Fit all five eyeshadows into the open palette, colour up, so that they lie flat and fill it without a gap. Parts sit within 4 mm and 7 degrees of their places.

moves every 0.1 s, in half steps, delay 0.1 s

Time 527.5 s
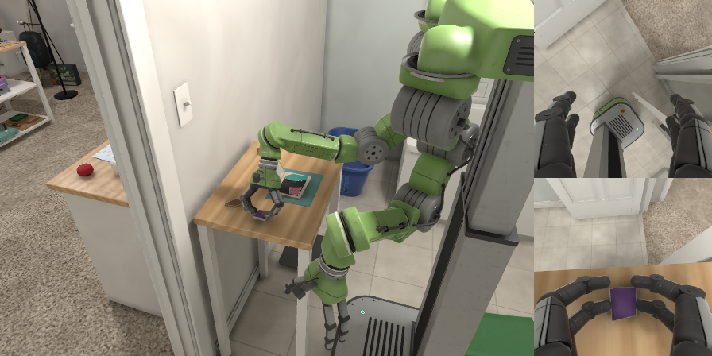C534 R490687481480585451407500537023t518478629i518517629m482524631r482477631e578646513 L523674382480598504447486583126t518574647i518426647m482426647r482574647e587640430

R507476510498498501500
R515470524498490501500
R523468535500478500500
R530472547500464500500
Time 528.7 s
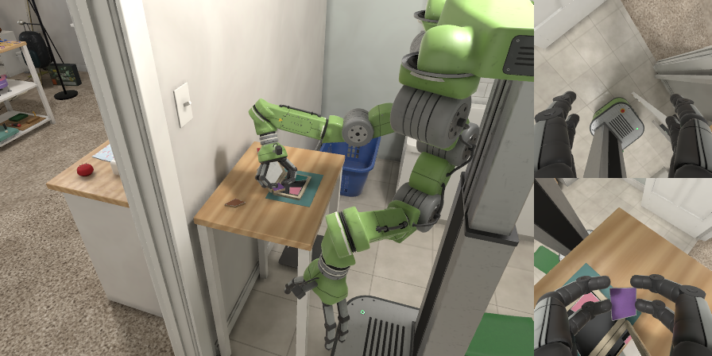C534 R508680510524585453412499453023t518478629i518517629m482523631r482477631e568630523 L523674382480598504447486583126t518574647i518426647m482426647r482574647e587640430

R538510562502440499500
R535512558502446499500
R532512553502454499500
R526514545502464499500
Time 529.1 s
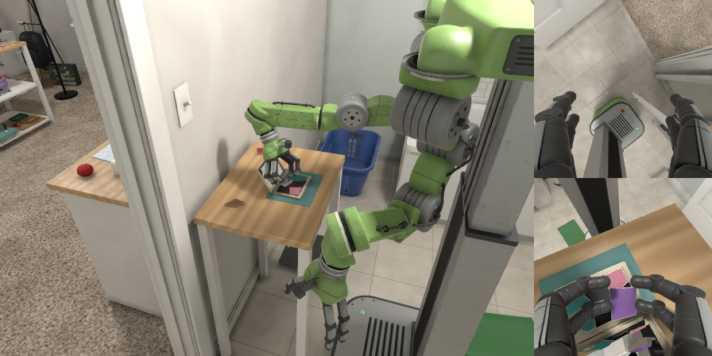C534 R516682522541585465436499423023t518478629i518517629m482523631r482477631e565620526 L523674382480598504447486583126t518574647i518426647m482426647r482574647e587640430

R520514535502474499500
R513512525502486499500
R509510516500494500500
hold
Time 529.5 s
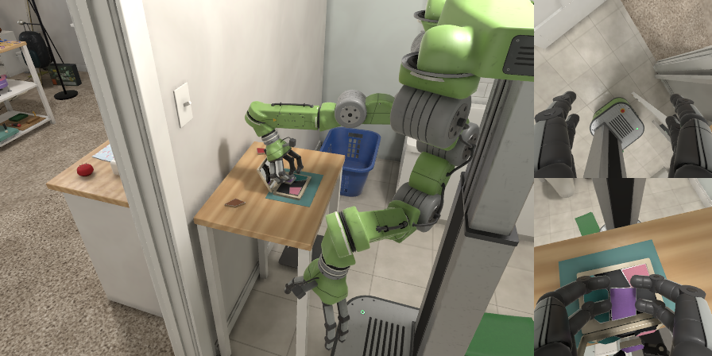C534 R518685528545584471446500416023t518478629i518517629m482523631r482477631e564620527 L523674382480598504447486583126t518574647i518426647m482426647r482574647e587640430

R504500502
hold
hold
R502500499
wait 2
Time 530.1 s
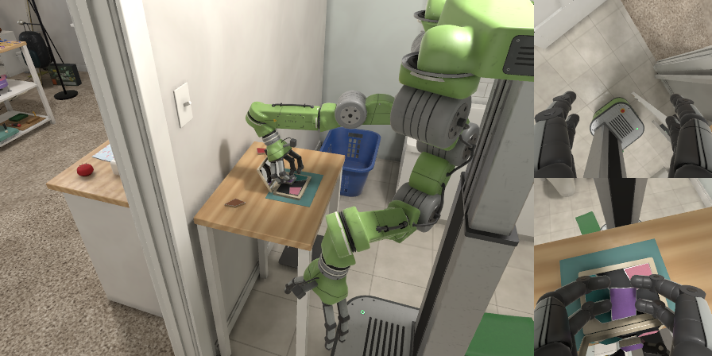C534 R519686528545584471446500416023t518478629i518517629m482523631r482477631e564620527 L523674382480598504447486583126t518574647i518426647m482426647r482574647e587640430

hold
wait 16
R498500501505500506500e509502496
R494504502509502513500e518508491
R493506500508502514500
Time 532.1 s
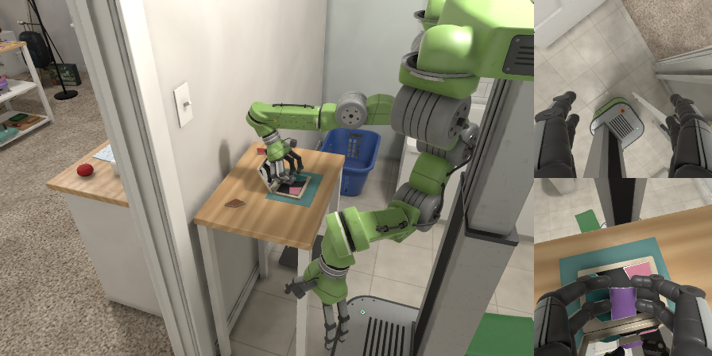C534 R518686528541587473446500416023t518478629i518517629m482523631r482477631e566621526 L523674383480598504447486583126t518574647i518426647m482426647r482574647e588640430

R497508500504502509500
R500508500504502505500
R500508500e500502500
R501506502e497494500
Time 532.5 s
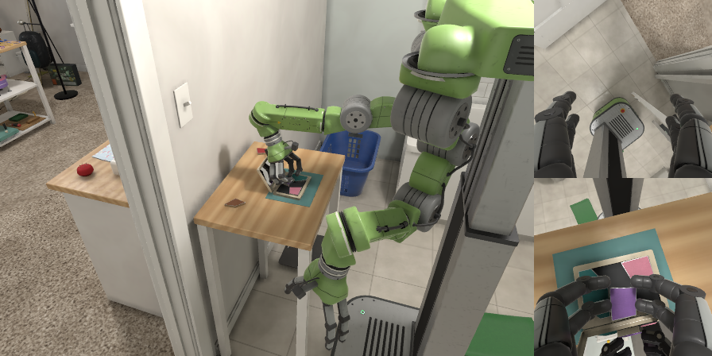C534 R517688528537590475445500417023t518478629i518517629m482523631r482477631e568623525 L523674382480598504447486583126t518574647i518426647m482426647r482574647e588640430

R503504500e498492501 Le500500500
R507500500
R512498499
R509500498
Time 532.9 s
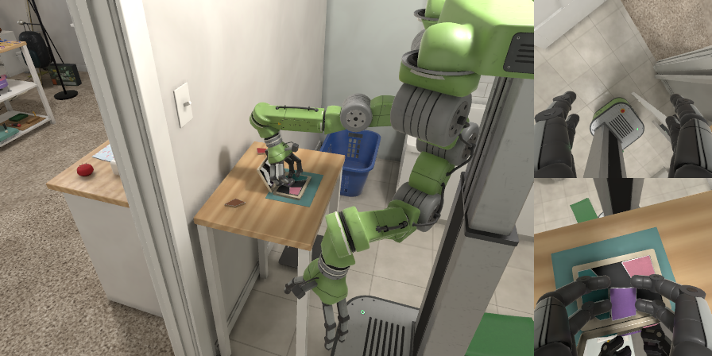C534 R518689529537590476445500417023t518478629i518517629m482523631r482477631e569622525 L523674382480598504447486583126t518574647i518426647m482426647r482574647e588640430

R504504499
R503504500
R503504500
R501502502
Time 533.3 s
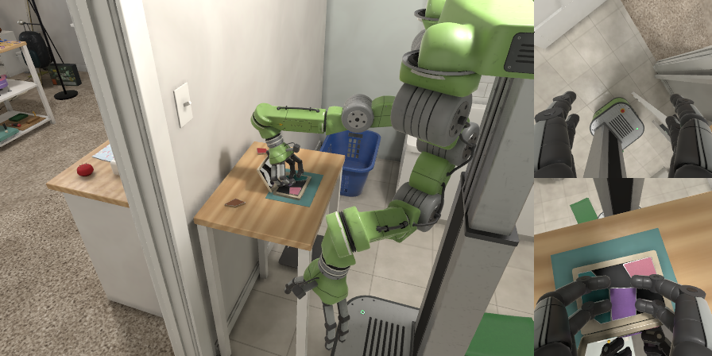C534 R518690528537590475445500417023t518478629i518517629m482523631r482477631e569623525 L523674382480598504447486583126t518574647i518426647m482426647r482574647e588640430

hold
Rr500506498
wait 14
Ri500501500
Rt500498501i500504501m500497499r500502499
Rt500496502i500508502m500501500r500498500
Ri500509502m500503500r500496500
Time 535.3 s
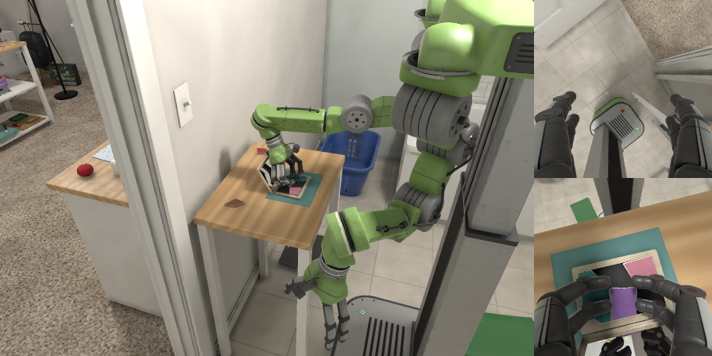C534 R518690529537590476445500417026t518477629i518519629m482524631r482477630e569623525 L523674382480598504447486583126t518574647i518426647m482426647r482574647e588640430

Rt500497501m500504500r500496500
Rr500496500
Rm500501500
hold
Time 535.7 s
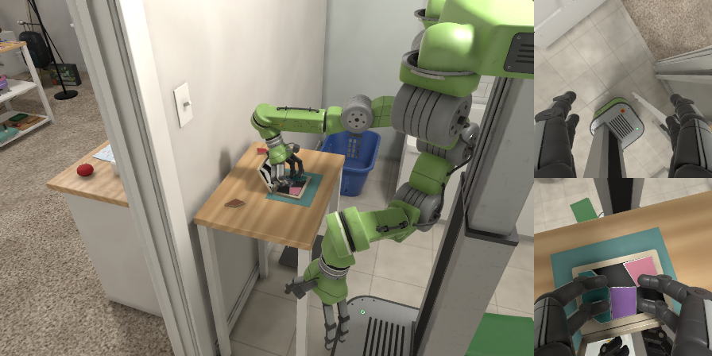C534 R518690529537590475445500417038t518473631i518527631m482527631r482472630e569623525 L523674382480598504447486583126t518574647i518426647m482426647r482574647e588640430

hold
Rr500499501
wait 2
R502488506t500498500i500503500m500503500r500496501
R499476513
R499464528500498503500r500498500
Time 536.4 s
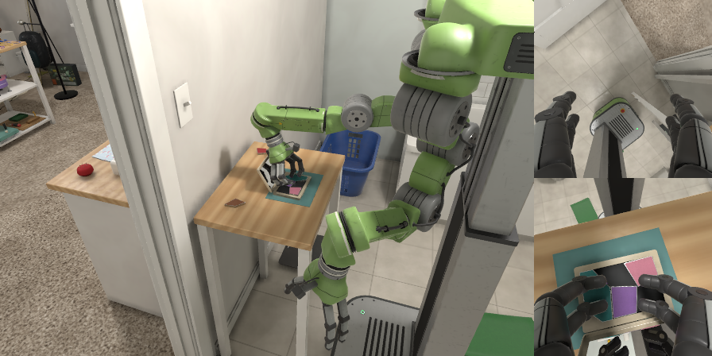C534 R518688530537590475445500417041t518471631i518529631m482529631r482470631e569622526 L523674382480598504447486583126t518574647i518426647m482426647r482574647e588640430

R499456543501494504500
R500452564500488507500r500501500
R498450581501482512500
R497454594502476513500
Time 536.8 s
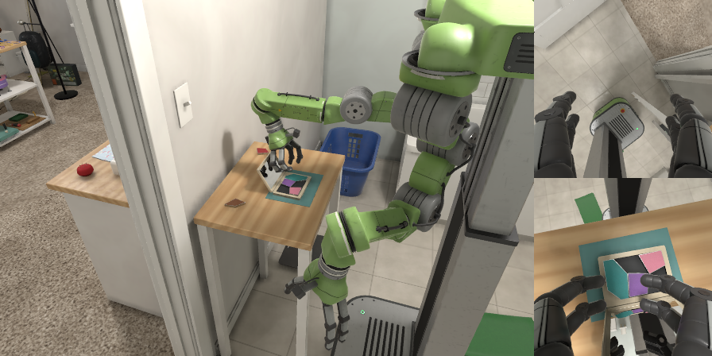C534 R517678543534592478451497413043t518471631i518530631m482530631r482470631e569616530 L523674382480598504447486583126t518574647i518426647m482426647r482574647e588640430

R493458602505472516500
R490468604506470518500
R485476605506468518500
R480488604507468517500
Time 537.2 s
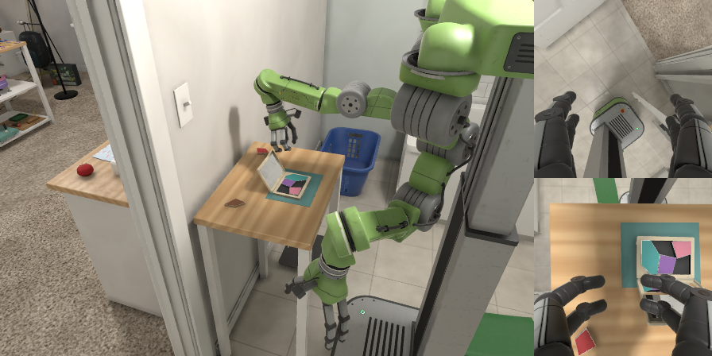C534 R514671565526596487472495404043t518471631i518530631m482530631r482470631e567617538 L523674383480598504447486583126t518574647i518426647m482426647r482574647e588640430

R471502603507468517500
R461522596509468516500
R453538584509472516500
R450550564508480511500
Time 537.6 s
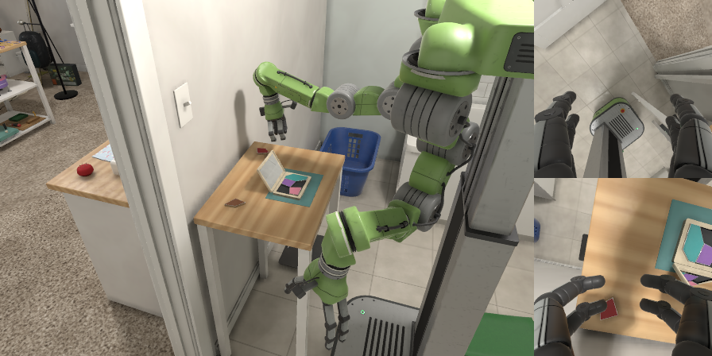C534 R506675585518598496494497400043t518471631i518530631m482530631r482470631e560623547 L523674383480598504447486583126t518574647i518426647m482426647r482574647e588640430

R452554543506486508500
R459548522506492505500
R468540511
R478528504504500505500
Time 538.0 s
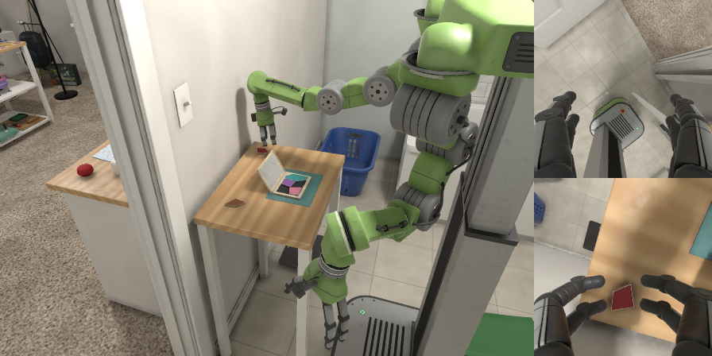C534 R497685592516599499500499400043t518471631i518530631m482530631r482470631e553619552 L523674383480598504447486583126t518574647i518426647m482426647r482574647e588640430

R487516499
R495508496
hold
hold
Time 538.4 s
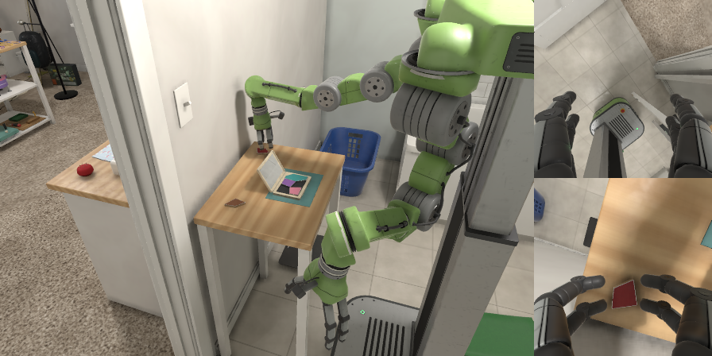C534 R495688592514599500500500400043t518471631i518530631m482530631r482470631e552617552 L523674383480598504447486583126t518574647i518426647m482426647r482574647e588640430

hold
R502500499
hold
hold
hold
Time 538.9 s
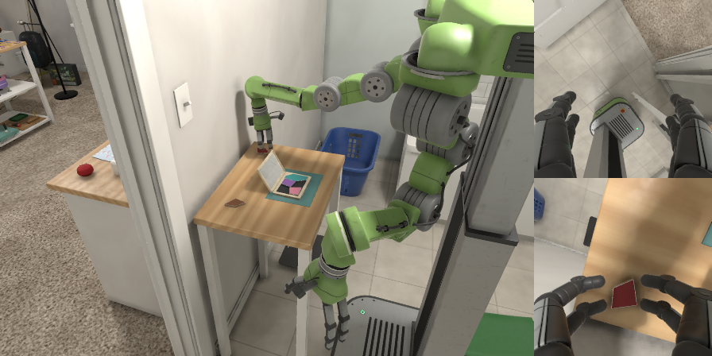C534 R495688592514599500500500400043t518471631i518530631m482530631r482470631e552618552 L523674383480598504447486583126t518574647i518426647m482426647r482574647e588640430

R502502499
R503510498
R503516498
R502518496
R502516496
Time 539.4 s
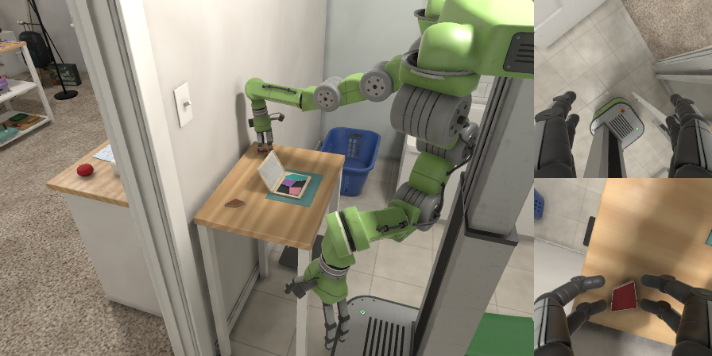C534 R495690592514599500500500400043t518471631i518530631m482530631r482470631e552617552 L523674383480598504447486583126t518574647i518426647m482426647r482574647e588640430

R503514498
R502508499
R502506499
hold
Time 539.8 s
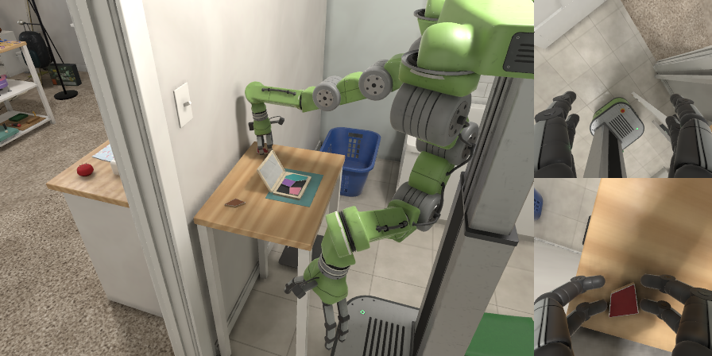C534 R495694592514599500500500400043t518471631i518530631m482530631r482470631e551617552 L523674383480598504447486583126t518574647i518426647m482426647r482574647e588640430

hold
hold
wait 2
R503496498
hold
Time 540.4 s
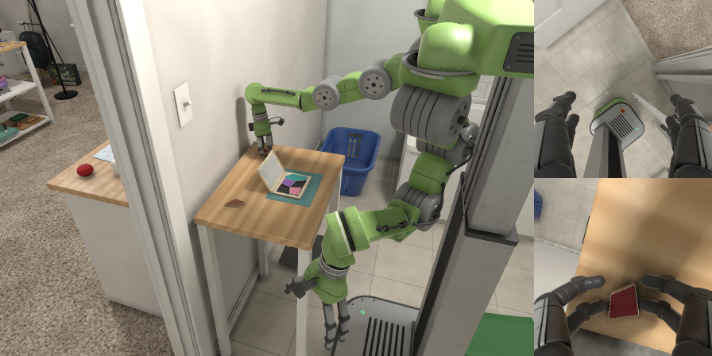C534 R495694592514599500500500400043t518471631i518530631m482530631r482470631e551617552 L523674383480598504447486583126t518574647i518426647m482426647r482574647e588640430

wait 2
Rt500505500i500495500m500494500r500506500
hold
Rt500504500i500495500r500506500
Rt500502500i500496500m500496500
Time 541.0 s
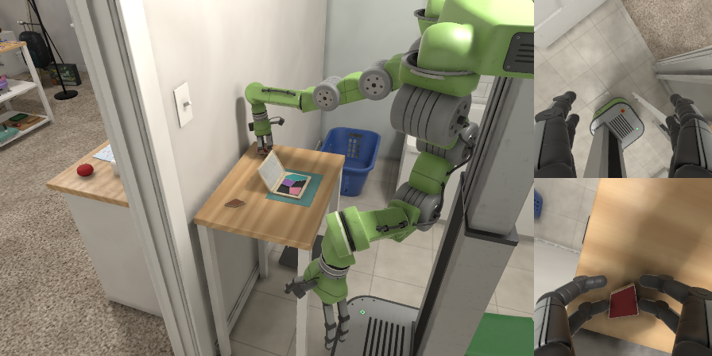C534 R495694592514599500500500400036t518474631i518526631m482526631r482474631e551617552 L523674383480598504447486583126t518574647i518426647m482426647r482574647e588640430

Rt500502500m500499500r500501500
Rt500498499i500499499m500499499r500502499
Rt500499499i500497499m500495498r500505498
Rt500500499i500495498m500493497r500507497
Rt500502499
